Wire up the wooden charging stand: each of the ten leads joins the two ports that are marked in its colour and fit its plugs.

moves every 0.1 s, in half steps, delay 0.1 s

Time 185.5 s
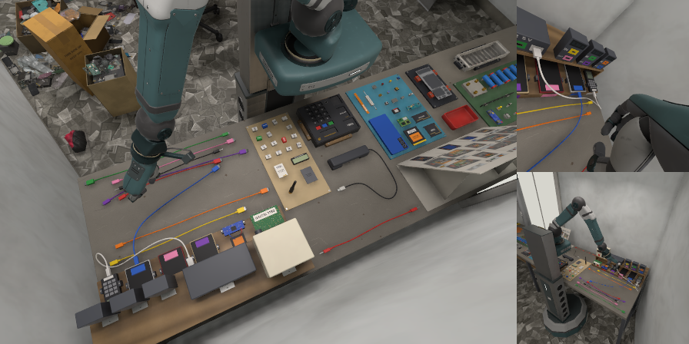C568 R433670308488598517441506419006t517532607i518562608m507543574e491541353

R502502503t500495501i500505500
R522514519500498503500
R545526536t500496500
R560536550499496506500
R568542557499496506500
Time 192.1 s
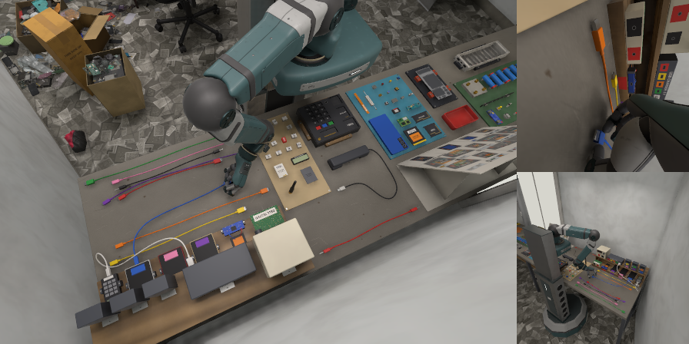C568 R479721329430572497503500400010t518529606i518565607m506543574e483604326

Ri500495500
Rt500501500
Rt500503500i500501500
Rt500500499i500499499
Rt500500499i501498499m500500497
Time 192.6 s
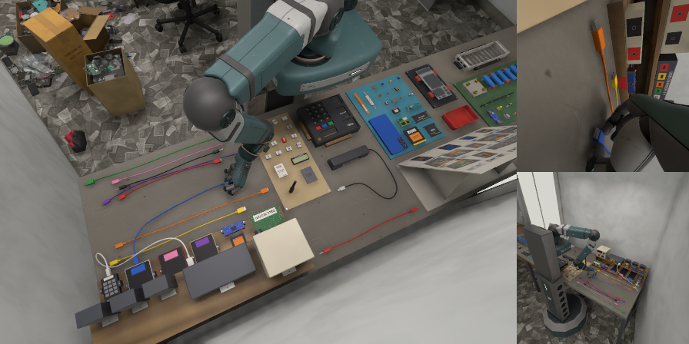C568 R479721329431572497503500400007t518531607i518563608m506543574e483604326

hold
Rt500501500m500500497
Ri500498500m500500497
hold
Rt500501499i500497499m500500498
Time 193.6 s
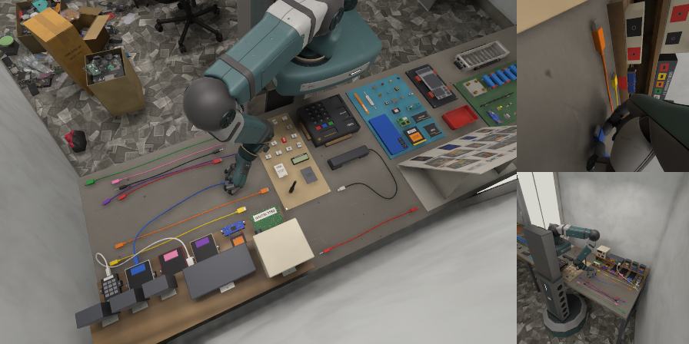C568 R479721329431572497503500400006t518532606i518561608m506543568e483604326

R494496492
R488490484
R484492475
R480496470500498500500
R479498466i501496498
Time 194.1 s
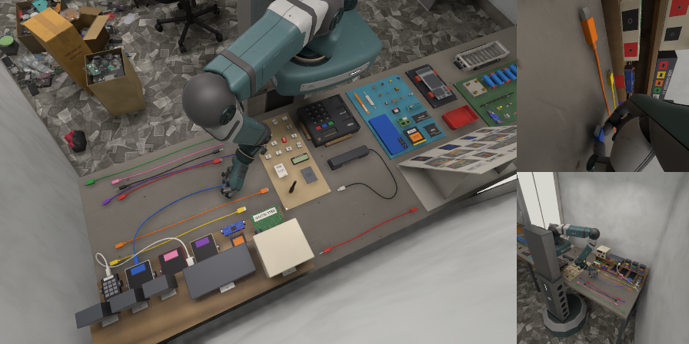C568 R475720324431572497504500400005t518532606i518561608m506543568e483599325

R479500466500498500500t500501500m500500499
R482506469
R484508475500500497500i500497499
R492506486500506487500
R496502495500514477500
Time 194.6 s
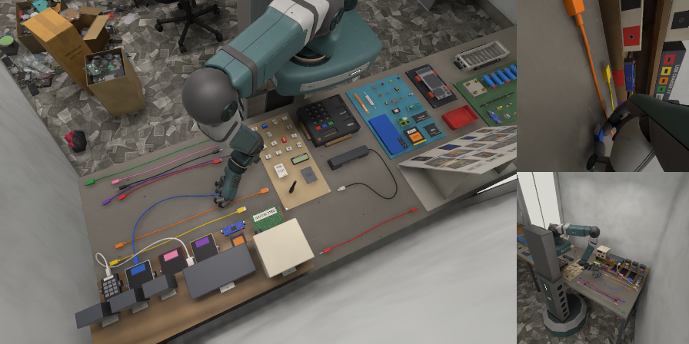C568 R471721317433575498503500400005t518532606i518560608m506543568e484596325

R500500500498520471500
R500500500498522471500
R498500501498524471500
R498500501497526472500
R498500501495526474500
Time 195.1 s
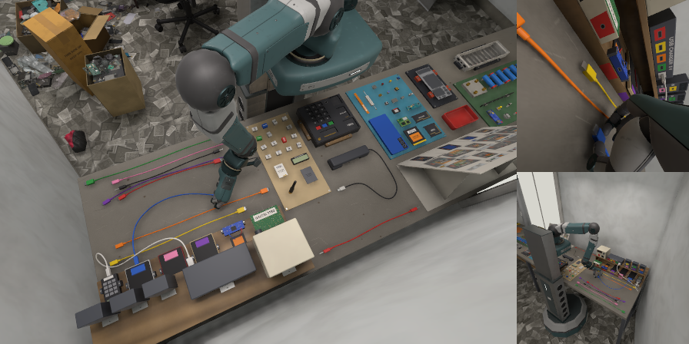C568 R472722318456589508482500402005t518532606i518560608m506543567e483587327

R500500500494528475500
R499500498492528476500
R498500501493528478500
R498500501492528479500
R500500500490530480500
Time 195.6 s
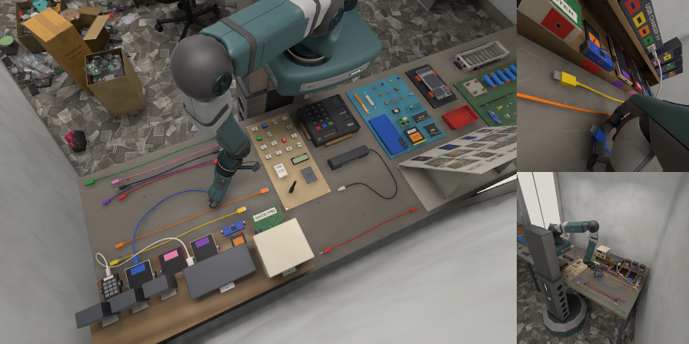C568 R472722318479597510456500410005t518532606i518560608m506543567e482583329

R498500501488530481500
R498500501488530481500
R498502501487530482500
R500502500487530482500
R501500502485530484500
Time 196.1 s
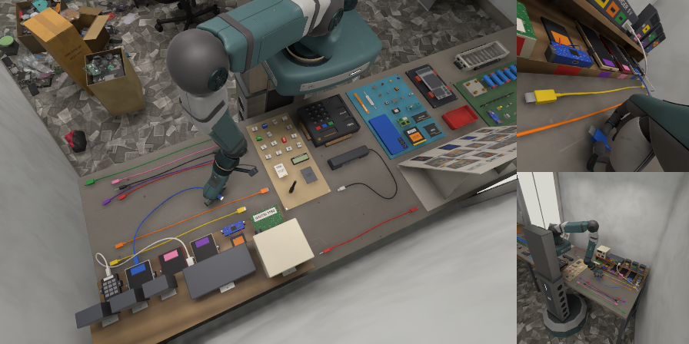C568 R473722318499600501432500426005t518532606i518560608m506543567e481582331

R500500503485530486500
R500502503483530488500
R498502501482532486500
R498500501480530487500
R501500502482530489500
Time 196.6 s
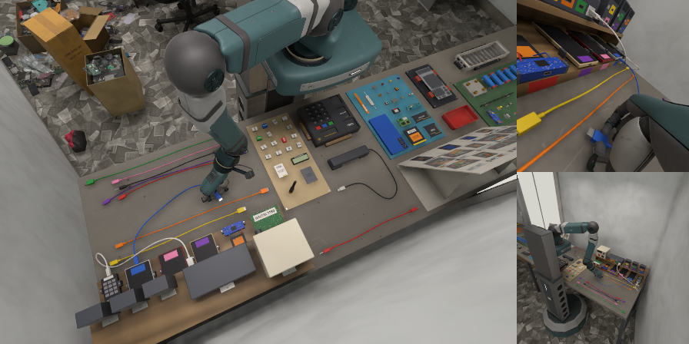C568 R473722317509598484414500449005t518532606i518560608m506543567e479585331

R501502502480528490500
R501502502478528491500
R501502502476528491500
R501502502476526491500
R500502503478524494500
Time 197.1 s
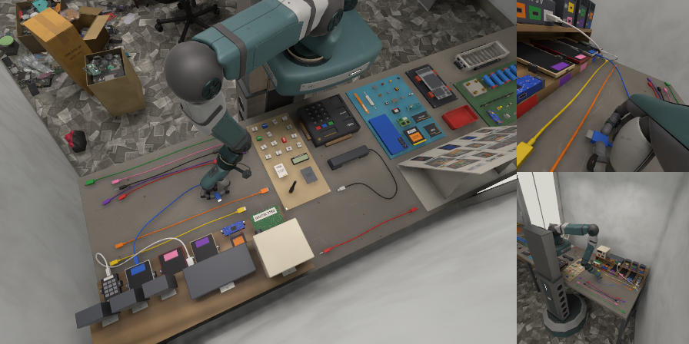C568 R473722316511591461404500473005t518532606i518560608m506543567e478591332

R500502503479518496500
R500500500494504499500
R500500500512490503500
R499500498519482506500
R499500498519480506500
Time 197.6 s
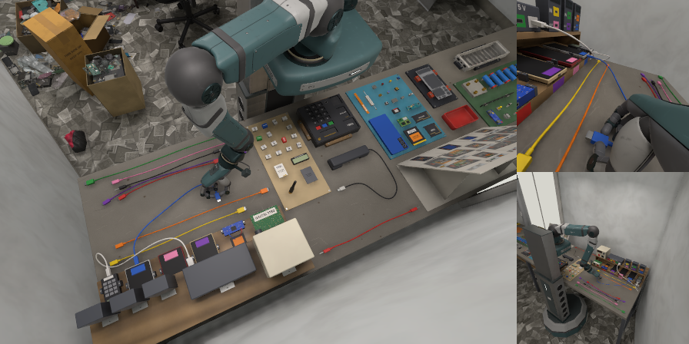C568 R473722317511591460404500473004t518532606i518560608m506543567e477591332

R500498500512488503500
hold
hold
hold
Rt500503499i501495497m500500501
R499496498t501506497i502492495m500501500
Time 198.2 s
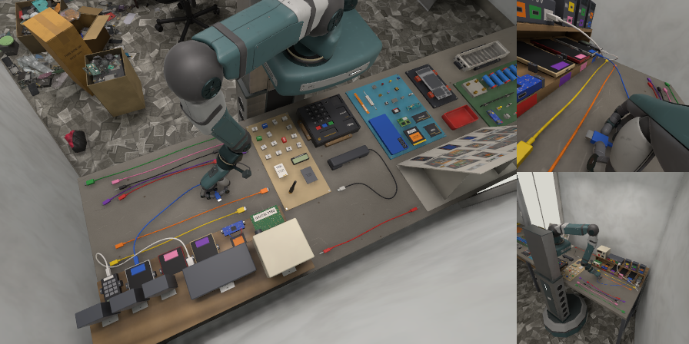C568 R473722317511593466405500468004t518532606i518560608m506543568e478589332

R494474495t501509496i502489494m500501498
R485450486m500500497
R465446466t500510496m500500497
R445454446m500500497
R433462438500498503500m500501498
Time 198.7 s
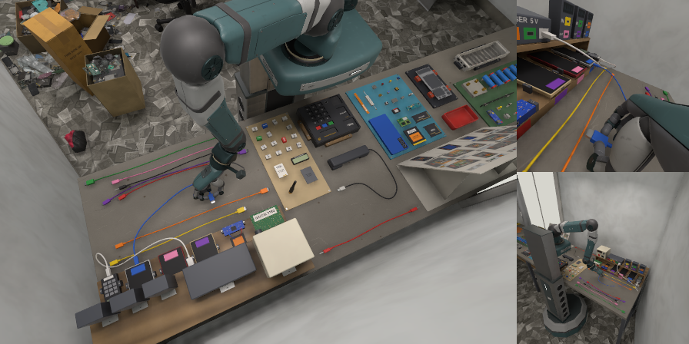C568 R466712310511593466405500468004t519532607i518559608m506544564e480576334

R429466436
R428466434
R428466434498500501500
R428468434t500511494i502488493
R428470434500500503500t500510495i502489494
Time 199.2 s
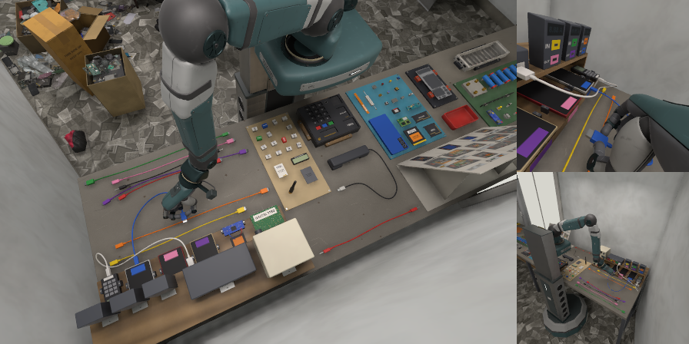C568 R447703292510593466405498468005t518532607i518559608m506545563e481569336

R426472435t500511494i502488493
R425474434500500503500t501514493i503486492
R427480432t501516491i503484490
R426482431498500504500t501518490i504482489
R424484432t501520489i504481487
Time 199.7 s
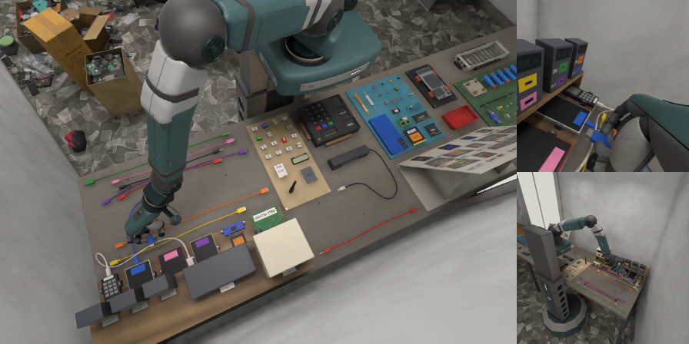C568 R426697273509593465406496467004t519533606i520559608m506545563e480574335

R425486434500498503500t502522487i504479485
R425486434500498503500
R426486431
R434490429498498504500t502522486
R450496430
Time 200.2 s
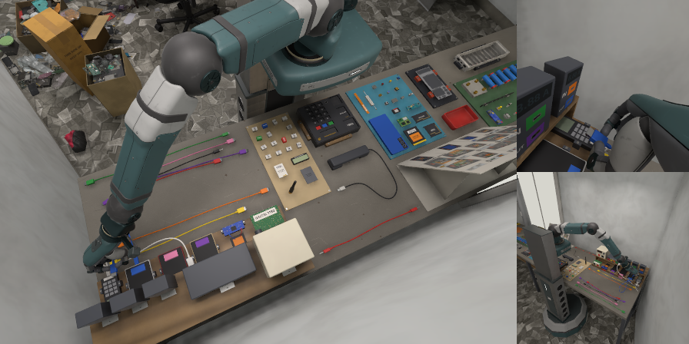C568 R407693254508593465406495465004t519533607i518559608m506545563e477590332

R476504435498496501500
R499508446498494501500
R506506468
Rt500521487i504480486m500500499
Rt500517490i504484489m500501498
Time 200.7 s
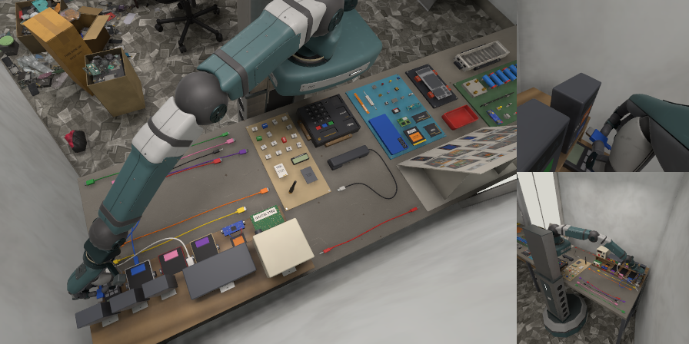C568 R404694242508593465407494463004t520533607i518559608m506545563e479604329

Rt499513493i503487492
Rt498510495i502489494
hold
R500500500m500500501
hold
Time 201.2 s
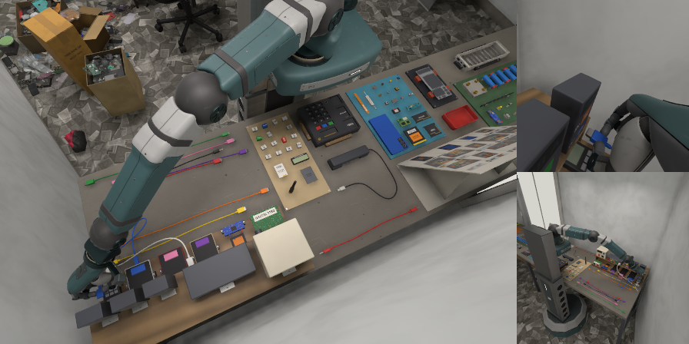C568 R404694242508593465407494463005t518533607i518559608m506546561e479604329

R500502500500498503500
R502502499499496508500
R500504497497492512500
R499506496498490517500
R501508494499490518500
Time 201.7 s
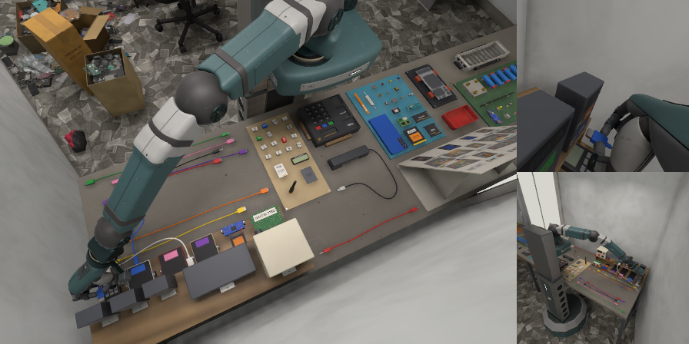C568 R404695242502593464410485458005t518533607i518559608m506546562e479604329

R502506496498490517500
R502504499497494512500
R502502499498496507500
hold
R500500500500500500500
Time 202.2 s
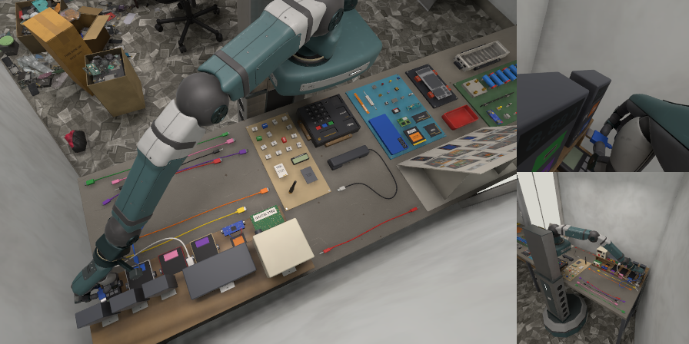C568 R404696241495592462415476454005t518533607i518559608m506546562e479604329

hold
R500498500
hold
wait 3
R499500498499502496500
R500500497500506490500
